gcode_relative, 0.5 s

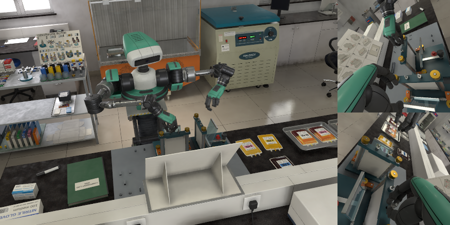R 479 75 234, 0 0 -100, 26 97 0, 5, tips 15 35 124, 24 54 125, 6 57 125, -10 42 56, -22 42 51. L 428 342 314, 0 0 -100, -50 86 0, 34, tips 15 -22 124, 24 -72 125, 6 -71 125, -10 -40 66, -21 -39 59. Base. Camera 1816 -171 1187, -84 15 -52, 21 98 -4

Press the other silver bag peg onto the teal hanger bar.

T1 G91 G1 X0.2 Y0.2 Z-3.2 A-1.3 B-1.4 C0.0 S0.0
T1 M100 (middle) -0.4 1.0 0.7
